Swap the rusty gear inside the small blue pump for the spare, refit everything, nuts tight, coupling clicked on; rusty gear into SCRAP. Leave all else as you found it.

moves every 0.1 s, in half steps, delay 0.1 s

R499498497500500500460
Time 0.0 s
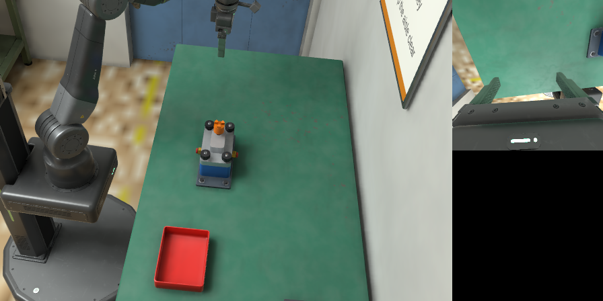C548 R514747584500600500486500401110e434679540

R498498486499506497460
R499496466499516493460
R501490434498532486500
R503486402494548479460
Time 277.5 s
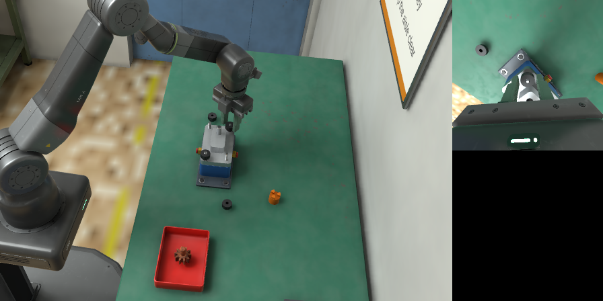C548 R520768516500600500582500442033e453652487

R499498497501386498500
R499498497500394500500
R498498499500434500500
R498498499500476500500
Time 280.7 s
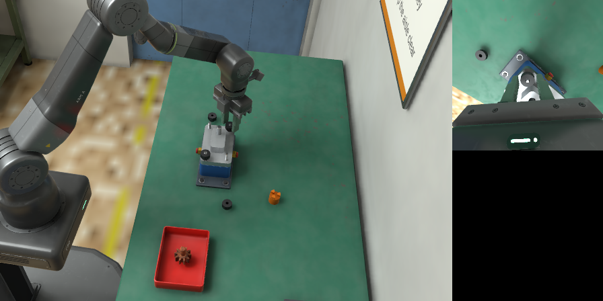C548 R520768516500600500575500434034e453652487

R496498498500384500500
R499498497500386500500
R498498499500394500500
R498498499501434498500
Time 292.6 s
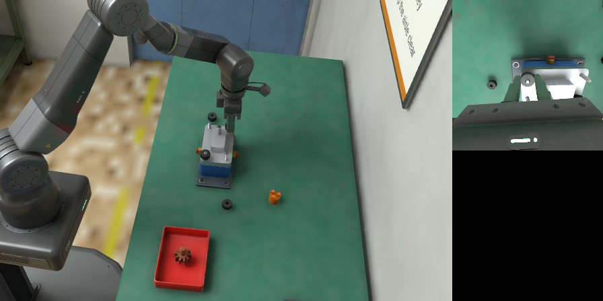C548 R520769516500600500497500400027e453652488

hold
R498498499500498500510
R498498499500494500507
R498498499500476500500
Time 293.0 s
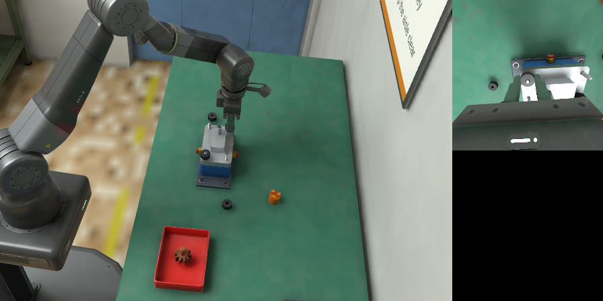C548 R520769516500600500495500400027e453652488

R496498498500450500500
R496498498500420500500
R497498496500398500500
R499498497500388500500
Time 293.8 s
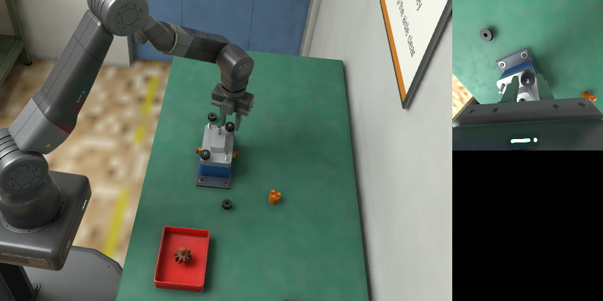C548 R520769516500600500596500471034e453652488

R498498499500392500500
R498498499500432500500
hold
hold
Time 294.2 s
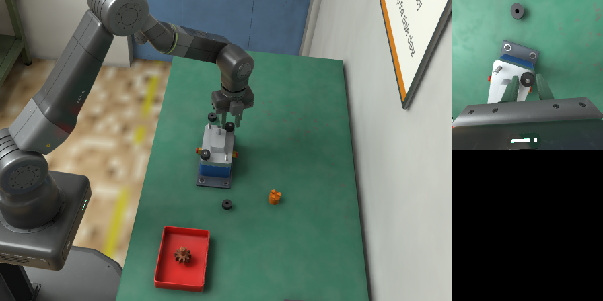C548 R520769516500600500595500532034e453652488

hold
R499498497500500500467
R499498497500504500500
R498498499501524498500
R498498499501550498500
R498498499501580498500
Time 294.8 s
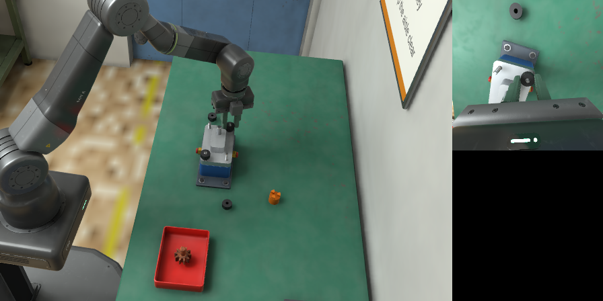C548 R520769515500600500597500525027e453652488

R498498499501602498500
R498498499501612498500
R498498499501614498500
R498498499501616498500
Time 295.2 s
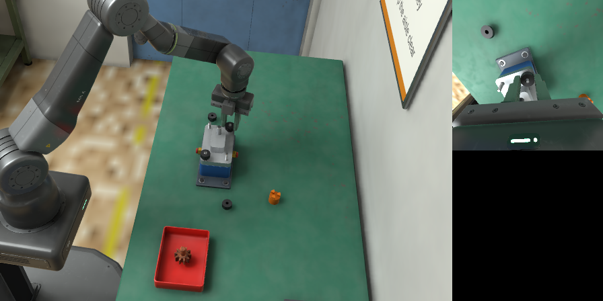C548 R520769516500600500590500456026e453652488

R498498499501616498500
R498498499501616498500
R498498499500606500500
R498498499500566500500
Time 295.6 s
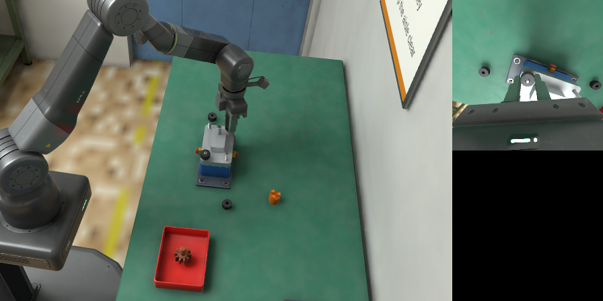C548 R520769516500600500524500403026e453652488

R498498499500524500500
hold
hold
R498498499500500500510
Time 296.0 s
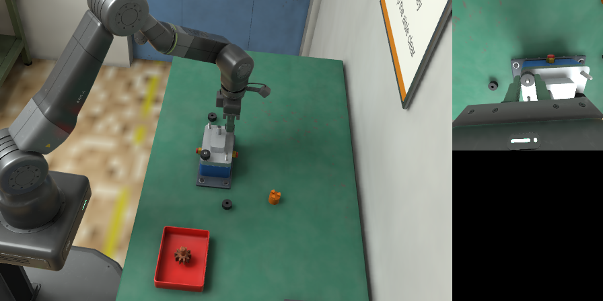C548 R520769516500600500495500400026e453652488

R498498499500494500507
R498498499500476500500
R498498499500452500500
R497498496500420500500
R497498496500396500500
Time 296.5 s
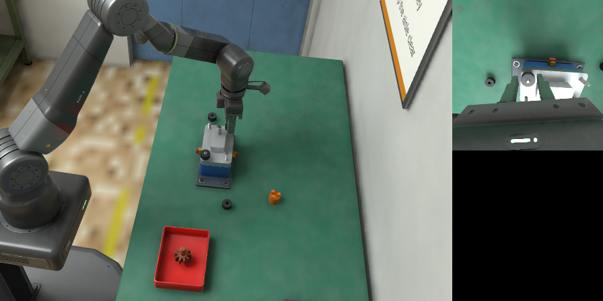C548 R520769516500600500514500401033e453652488

R499498497500388500500
R498498499500386500500
R498498499500386500500
R496498498500384500500
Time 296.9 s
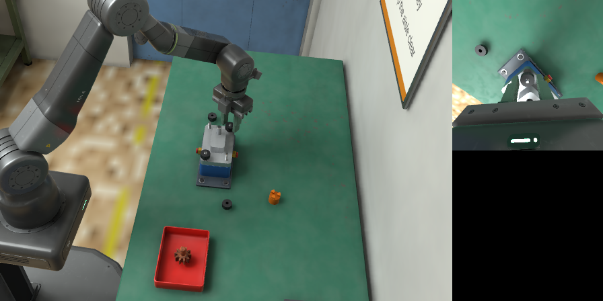C548 R520769516500600500581500442033e453652487

R496498498500384500500
R498498499500392500500
R499498497501434498500
R499498497501476498500
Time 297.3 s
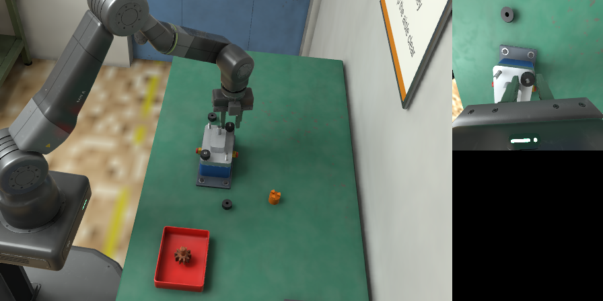C548 R520769516500600500597500523033e453652488

hold
hold
R496498498500502500467
R496498498500506500500
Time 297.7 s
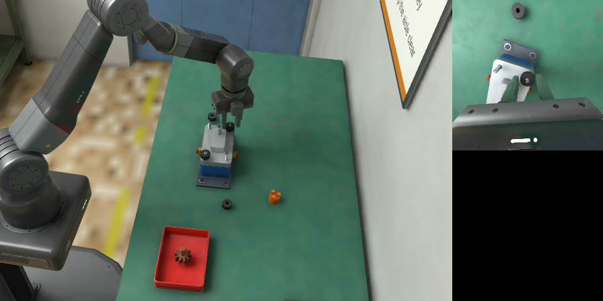C548 R520769516500600500594500533033e453652487

R496498498500526500500
R498500499500550500500
R498500499500578500500
R496500498500602500500
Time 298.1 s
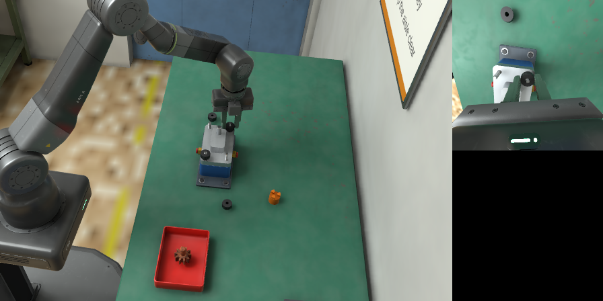C548 R520769516500600500600500506027e453652487

R496500498500612500500
R498500499500616500500
R498500499500616500500
R498500499500616500500
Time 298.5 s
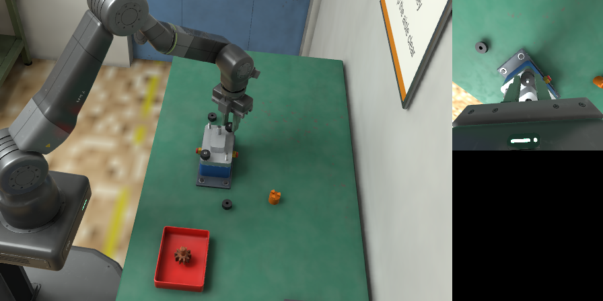C548 R520769516500600500571500430027e453652488

R498500499500616500500
R498500499500606500500
R498500499500566500500
R498500499500524500500
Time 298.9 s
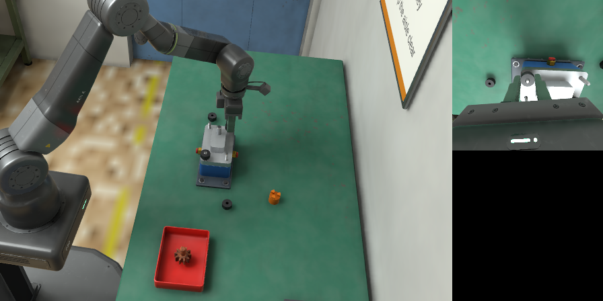C548 R520769516500600500499500400027e453652488

hold
hold
R498498499500500500500
hold
hold
hold
R498498499500500500500
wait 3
R498498499500500500510
R498498499500498500507
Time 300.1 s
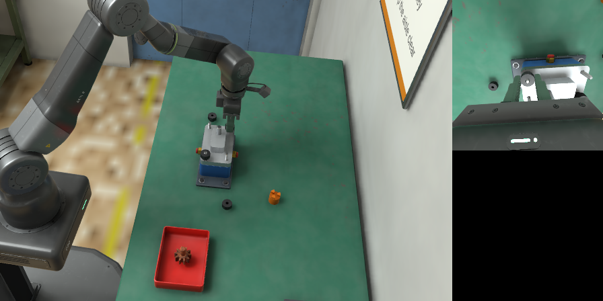C548 R520769516500600500494500400027e453652488

R498498499500492500500
R497500496500474500500
R498498495500450500500
R499498497500420500500
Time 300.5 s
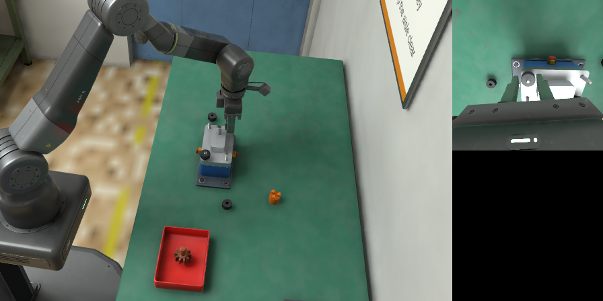C548 R520769516500600500508500400034e453652488

R498498499500398500500
R496498498500388500500
R496498498500384500500
R498498499500384500500
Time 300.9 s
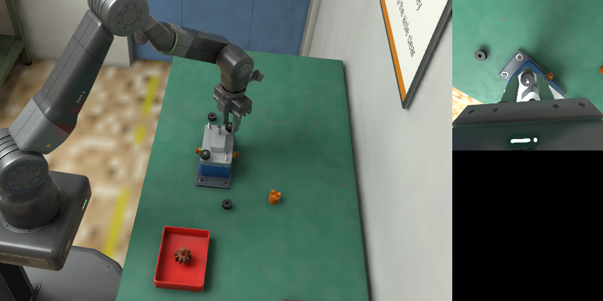C548 R520769515500600500575500433034e453652488

R498498499500386500500
R498498499500386500500
R498498499500392500500
R499498497500432500500
